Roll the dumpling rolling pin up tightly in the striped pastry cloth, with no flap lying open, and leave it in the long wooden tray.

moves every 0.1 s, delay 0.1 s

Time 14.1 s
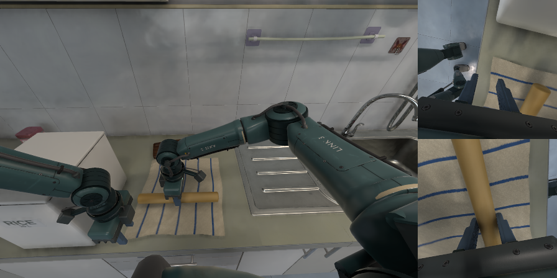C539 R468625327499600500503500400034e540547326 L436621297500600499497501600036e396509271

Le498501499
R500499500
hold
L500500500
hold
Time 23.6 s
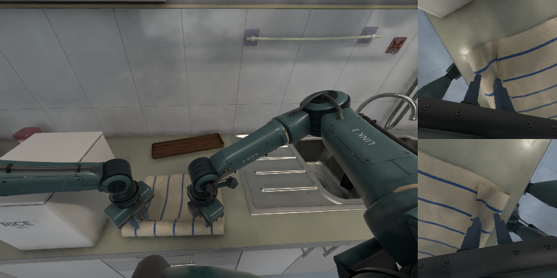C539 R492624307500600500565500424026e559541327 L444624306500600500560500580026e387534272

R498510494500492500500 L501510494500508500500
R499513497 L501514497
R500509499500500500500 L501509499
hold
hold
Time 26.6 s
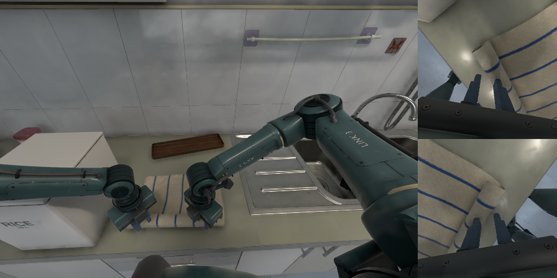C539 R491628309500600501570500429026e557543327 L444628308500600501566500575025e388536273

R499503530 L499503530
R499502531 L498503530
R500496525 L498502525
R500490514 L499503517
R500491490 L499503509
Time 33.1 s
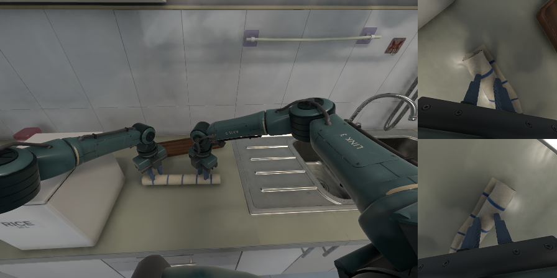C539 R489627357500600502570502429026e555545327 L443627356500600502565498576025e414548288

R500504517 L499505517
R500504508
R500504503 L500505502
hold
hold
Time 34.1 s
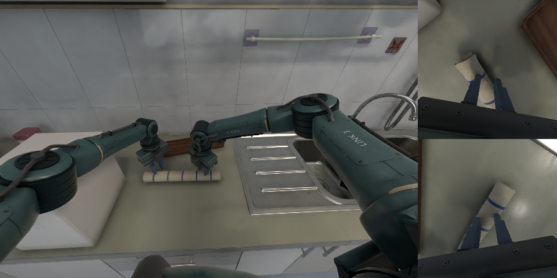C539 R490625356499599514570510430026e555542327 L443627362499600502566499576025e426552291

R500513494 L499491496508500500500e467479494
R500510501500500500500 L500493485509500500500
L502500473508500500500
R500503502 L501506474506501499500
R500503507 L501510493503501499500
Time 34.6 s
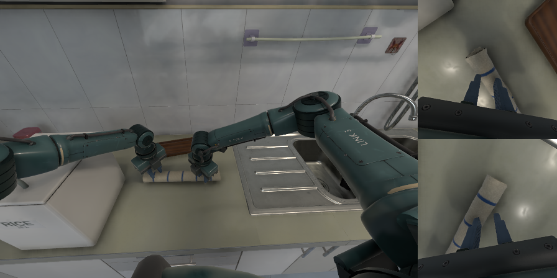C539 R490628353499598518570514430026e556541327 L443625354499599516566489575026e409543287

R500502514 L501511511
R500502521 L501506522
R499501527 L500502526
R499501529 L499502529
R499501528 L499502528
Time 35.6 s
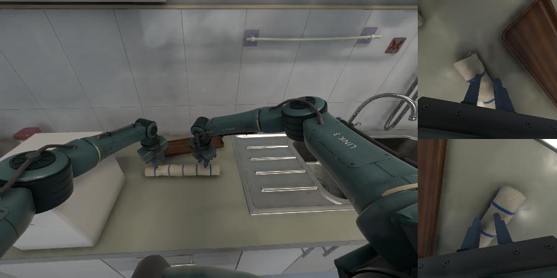C539 R489626371499598518570513430026e550544327 L442626370499598518566487574025e425552291

hold
hold
hold
R500497501500505501532 L500494497499500500500
R500490501500510502500 L500485493498500500500
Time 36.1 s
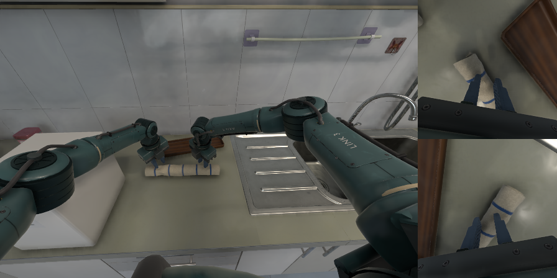C539 R489626371499598518568513428029e551544327 L442626370499599517566488574026e424551290

R496486500500512502500 L498481481498500500500e470476495
R493487498500513502500 L498483466497500500500e459472489
R488492496500514502500 L495490456497500499500e456474485
R483498495500514503500 L495498450497500499500
R480501494501514503500 L496502447496500500500
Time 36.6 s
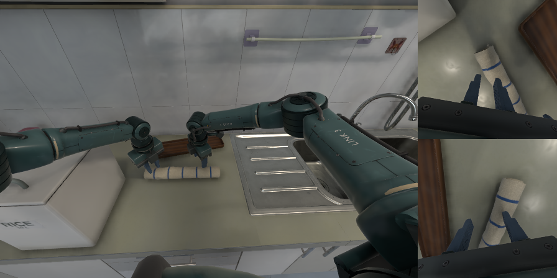C539 R485621370500598518550516415058e549542327 L441619354500599513566490575026e408541286

R480501494501515502500 L496503447496500500500
R480500494500515503500 L496503448496500500500e473489481
R479501493500514503500 L495503447496500500500e476489481
R479501493501514502500 L496502447496500500500e478491481
R480500494501515502500 L495502448496500499500e479492480
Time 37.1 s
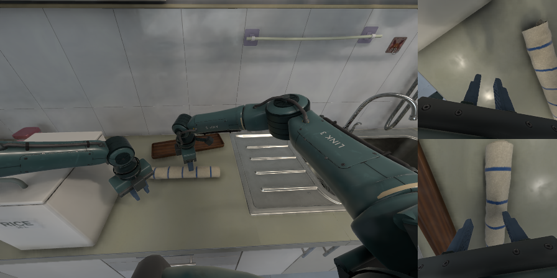C539 R473621366500598519520519404058e538543326 L438620322499600506566496575026e388532273

R482501494500513503500 L495503448496500499500e479495479
R484501495500511503500 L496503449496500500500e480498479
R489500497500507502500 L497502458e485498483
L497502470497500500500e490499488
L499501484e495499494
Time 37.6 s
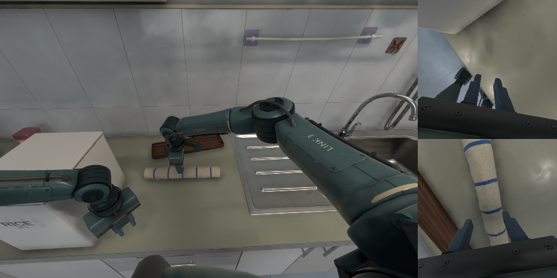C539 R466621364499598519503519402058e532544325 L436622300500600502566499575026e380531264

hold
hold
hold
R503507497
R505513494
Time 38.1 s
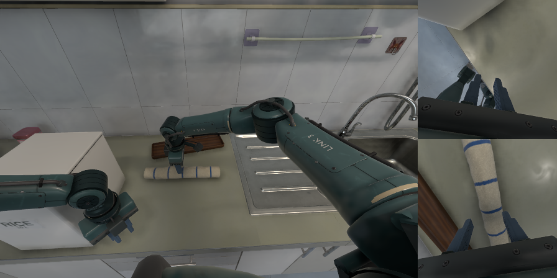C539 R466623363499598519503519402058e533544325 L436622297500600500566500575026e379531263

R504519496
R502521501
R501521503
R500517503
R500510502
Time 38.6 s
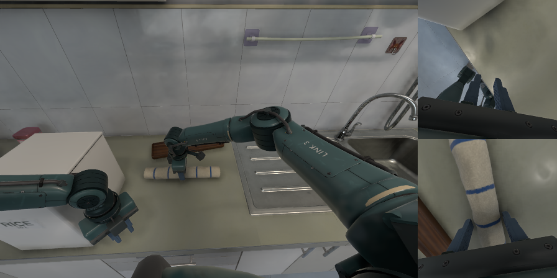C539 R468632363499598519503519402058e532549325 L436622297500600500566500575026e379531263

hold
hold
R500500499500500500464
hold
hold
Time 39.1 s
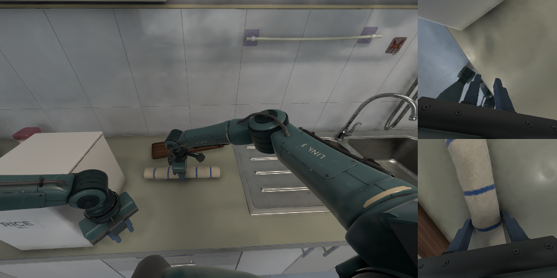C539 R467634363499598519503519402049e532551324 L436622297500600500566500575026e379531263

hold
hold
hold
hold
hold
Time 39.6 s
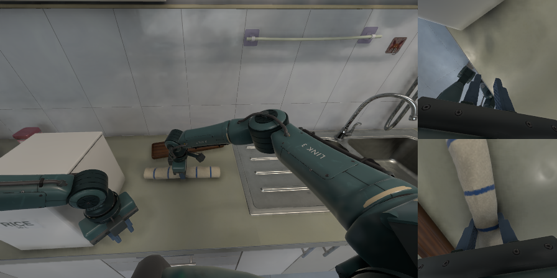C539 R467634363499598519503519402037e532551324 L436622297500600500566500575026e379531263

R500492502501498500500
R500483505502496500500
R500475514502493500500
R499473523503490501500
R500480533503489501500
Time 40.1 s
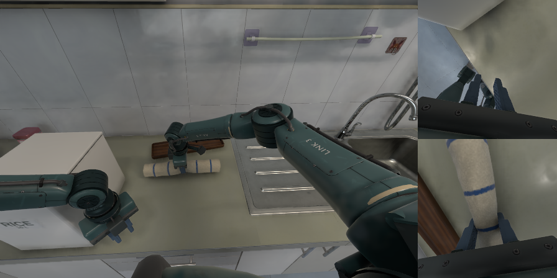C539 R468626368498598521511521403037e533548325 L436622297500600500566500575026e379531263

R500490538503490500500
R499497531503493500500
R499498522502495501500
R500499511501497501500
hold
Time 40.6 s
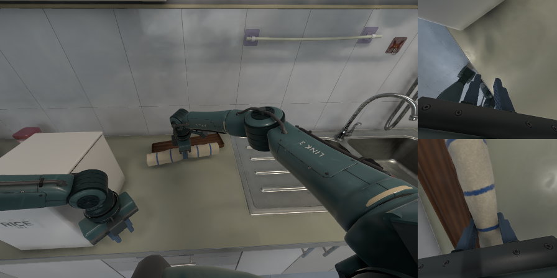C539 R468622383493597524525525406037e528549324 L436622297500600500566500575026e379531263

R500499500
hold
hold
hold
R501499500 L501500500
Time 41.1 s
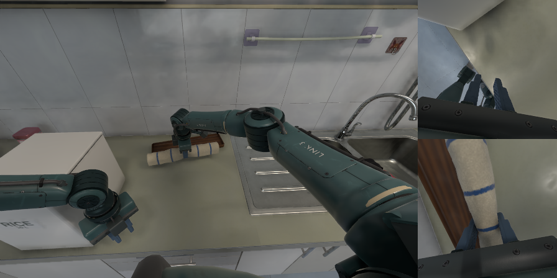C539 R468622383493597525525526407037e528549324 L436622297500600500566500575026e379531263

R505499500 L503500501500501500500 B501502502
R510499501500501500500 L507500502 B501504505
R514500501500502500500 L509500503500501500500 B502505508
R518500500500502500500 L512500503500502500500 B503507510
R523499501500502500500 L516500504500503500500 B504509512
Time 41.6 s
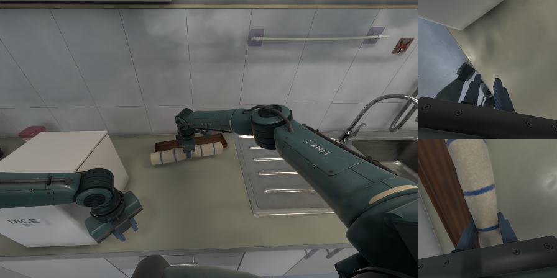C539 R473622384493597525523526406037e533548325 L439622298500600500567500574026e381531266

R527500501500503500500 L518500505500503500500 B504510514
R530499501500503500500 L520500504500503500500 B504511515
R533499501500503500500 L523500505500503500500 B504512517
R535499500499504500500 L525500505500503500500e519500517 B505513519
R537500499499504499500e530492500 L526500505500504500500e520500517 B506514520
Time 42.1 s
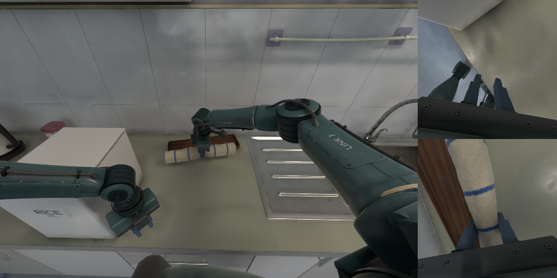C539 R489622384495596526518526405037e549545327 L450622301500600500571501570026e389532274

R538500499500504499500e531491498 L526500505501504500500e521501516 B506514520
R538499498500504500500e533492496 L527500504500504500500 B505514520
R539499497500504500500 L528500504500504500500 B505515520
R538499497500504500500 L527500503500504499500 B506515520
R537500497500504500500 L526500503500504499500 B506514520
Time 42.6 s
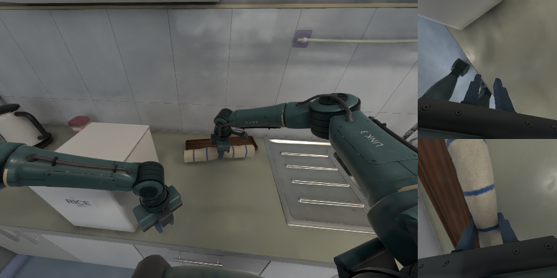C539 R510622383497597526511526404037e566542325 L465622303499600500576501564026e402533282

R535500496500504500500 L525500503500504500500 B505513519
R533499495500504500500 L524499502501503500500 B505513518
R530499496500503500500 L521499501501503500500 B504512516
R526499497500503500500 L518500502500503500500 B504510515
R524499496 L517500501500503500500 B504509513
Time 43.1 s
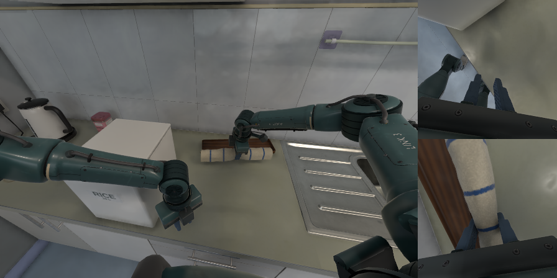C539 R529622381499597526504526404037e581540320 L479622304500600500581500559026e412535288

R520499497499502500500 L515500500500502500500e514499505 B503508511
R515499498 L511500500 B502506508
R510499497500501500500 L507500500500501500500 B502504506
R507501498 L505501500
L502500501
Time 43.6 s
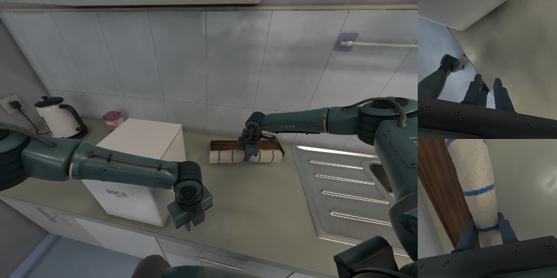C539 R537623380500597526501526403037e587541317 L485623304500600500582500557026e418537290

hold
hold
hold
R502499509 L500500500
R505499520
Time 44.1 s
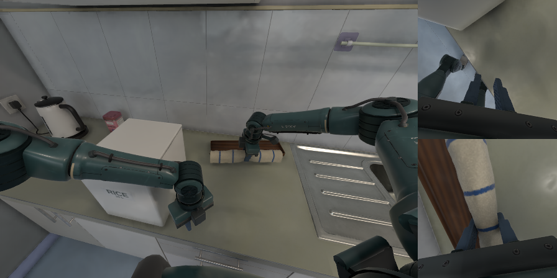C539 R538623381500597526501526403037e586541318 L485623304500600500582500557026e418537290

R508499532
R511500540
R512499543500500500500
R511499543
R508505536500501500500
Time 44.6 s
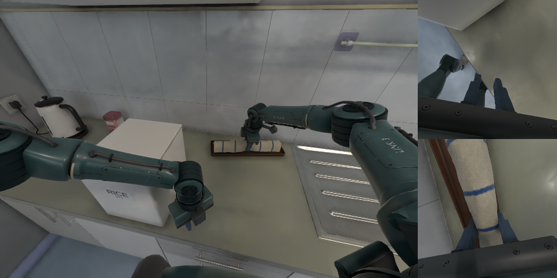C539 R543623400499597525501525403037e577545322 L485623304500600500582500557026e418537290

R506512526
R504518513
R502520503
R501516496
R500510492500500500511
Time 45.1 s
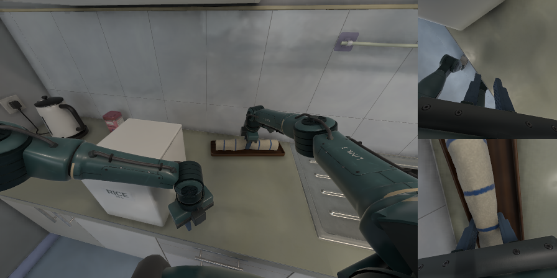C539 R545632408500597524500524403037e560555325 L485623304500600500582500557026e418537290

R500505493
hold
hold
hold
hold
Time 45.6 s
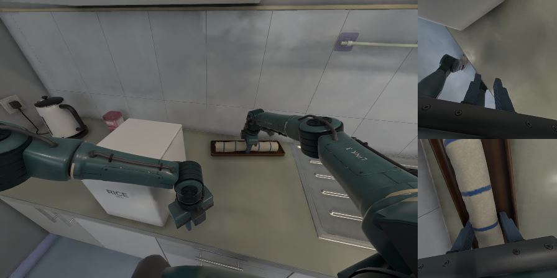C539 R545634406500597524500524403048e563555324 L485623304500600500582500557026e418537290

R500490497 L500500500500500500534
R500477493500500500532
R501465487
R501459479
R500461470
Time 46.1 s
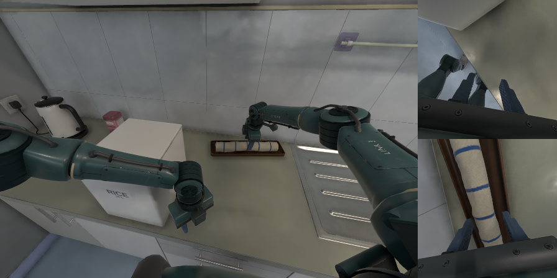C539 R545622402500597525500525403063e572548323 L485623304500600500582500557053e418537290

R500468463
R500475466e528479486
R501483475
R500492487
hold
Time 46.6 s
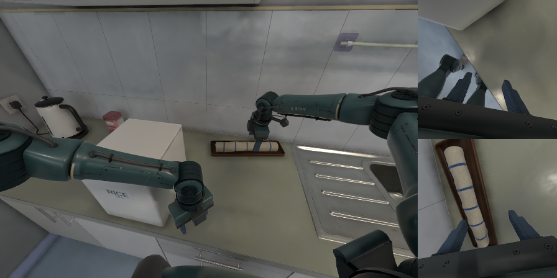C539 R546608387500597525500525403080e590536316 L485623304500600500582500557060e418537290

hold
hold
hold
hold
hold
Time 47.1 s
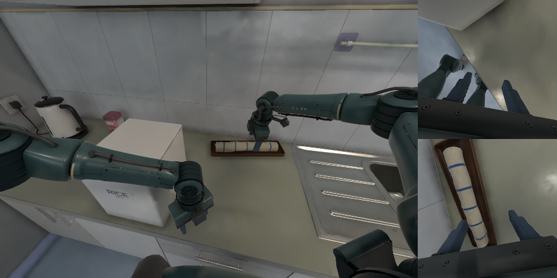C539 R545608386500597524500524403080e590535315 L485623304500600500582500557060e418537290

hold
hold
hold
hold
hold
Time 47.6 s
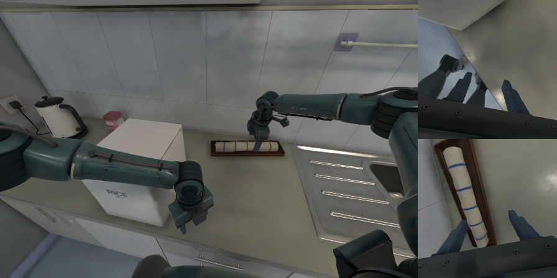C539 R545608386500597524500524403080e590535315 L485623304500600500582500557060e418537290

hold
hold
hold
hold
hold
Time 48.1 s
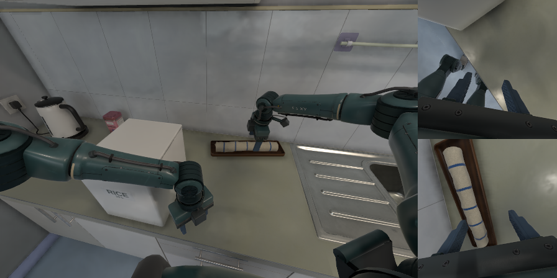C539 R545608386500597524500524403080e590535315 L485623304500600500582500557060e418537290

done
